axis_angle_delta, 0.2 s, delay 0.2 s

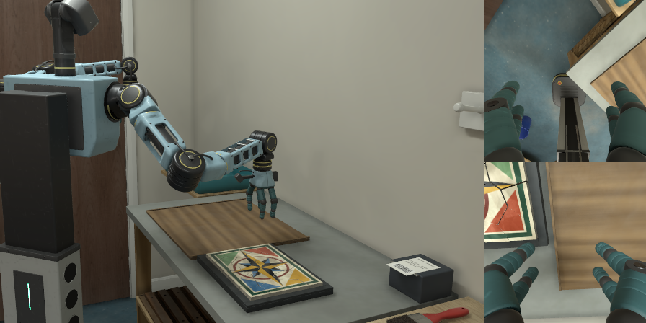R 249 -572 119, 0 0 -100, 74 67 0, 76, tips 19 -46 131, 19 46 131, -19 46 131, -19 -46 131. L 512 54 327, 0 0 -100, 0 -100 0, 112, tips 19 66 131, 19 -66 131, -19 -66 131, -19 66 131. Base. Camera -1296 -1050 636, 92 32 -22, 34 -94 2

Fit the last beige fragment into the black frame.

done
